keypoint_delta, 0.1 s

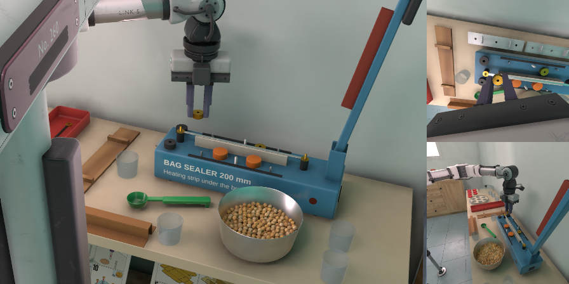R 7 566 1044, 1 100 1, 100 -1 7, 20. Base. Camera 710, 3 52 85, 100 -7 0

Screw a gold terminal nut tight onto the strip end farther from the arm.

R477497499520500496477500504 B500500500
